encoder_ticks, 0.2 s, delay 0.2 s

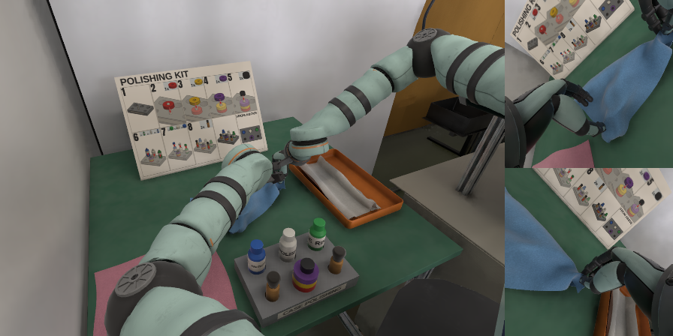R joints 90 59 -106 104 -156 75 -88, 545 -245 45, 0 0 -100, 88 -47 0, 0, tips 14 37 102, 18 49 105, 3 43 105. L joints 75 17 -69 75 58 -82 89, 564 -68 52, 0 0 -100, -98 22 0, 44, tips 13 -11 104, 18 -67 106, 4 -68 105. Torso joints 240. Base. Camera 184 277 532, 54 -61 -58, -75 -66 0
3075,2716,838,3228,276,2904,1050,0,14,37,102,18,49,105,3,43,105,2903,2236,1264,2900,2714,1117,3056,44,13,-11,104,18,-67,106,4,-68,105,240,0,0,2048

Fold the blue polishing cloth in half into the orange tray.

3075,2716,838,3228,276,2904,1050,0,14,50,97,17,37,101,4,39,103,2879,2219,1249,2871,2672,1151,3058,44,13,-11,104,18,-68,106,3,-68,105,240,0,0,2048
